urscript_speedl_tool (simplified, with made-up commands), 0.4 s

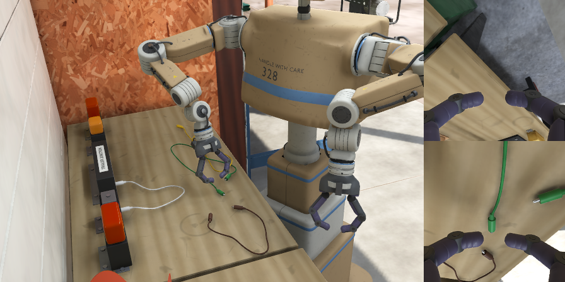R -32 789 1183, 22 93 -29, 80 0 60, 24, tips 0 -21 130, 0 20 130. L 253 715 824, -10 95 -29, 95 0 -31, 24, tips 0 21 130, 0 -20 131. Base. Camera 1631, -3 48 88, 100 6 0

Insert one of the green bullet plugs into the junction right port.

right: speedl(in_tool([-0.005, -0.007, 0.085, -0.02, 0.00, -0.04]), a=5)
right: rq_move(208)
right: set_thumb([0.000, 0.000, 0.000])
right: set_index([0.000, 0.000, 0.000])
left: speedl(in_tool([0.000, 0.001, 0.001, 0.00, 0.00, 0.00]), a=5)
left: rq_move(206)
left: set_thumb([0.000, 0.000, 0.000])
left: set_index([0.000, 0.000, 0.000])
set_base([0.000, 0.000, 0.000])
